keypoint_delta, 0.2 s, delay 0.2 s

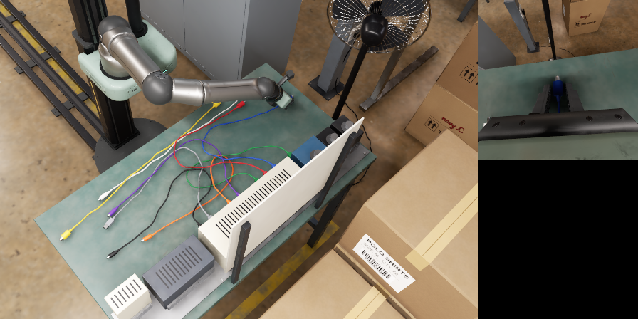R 286 1415 1111, 52 75 42, 63 0 -77, 26. Camera 2336, 6 86 51, 100 -7 0

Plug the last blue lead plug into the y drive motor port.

R500501500516499481483499521
